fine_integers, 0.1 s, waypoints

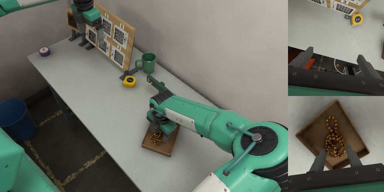R 537 -41 844, 1 0 -100, -11 -99 0, 50. L 589 366 1094, 0 0 -100, 0 -100 0, 110. Camera 170 -271 1618, 48 41 -78, 65 -76 0
53740,-4105,84379,-31348,1798,-166,4972,58915,36626,109409,31402,20,-44,11000

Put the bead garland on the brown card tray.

53140,-4133,88406,-31441,1885,-182,4972,58911,36588,109430,31412,21,-25,11000
